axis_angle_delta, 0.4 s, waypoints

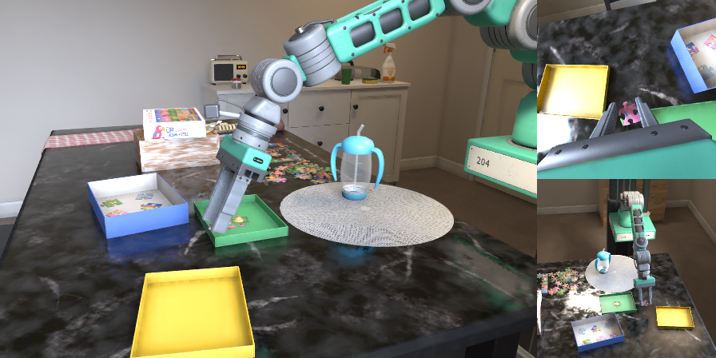R 794 -34 77, 44 3 -90, 8 -100 1, 40. Camera 961 670 389, -34 -89 -31, -94 35 1

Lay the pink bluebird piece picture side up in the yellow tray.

position: 4.3 11.4 -1.3; rotation: 0.12 0.04 0.99 2.8; gripper: 3.6
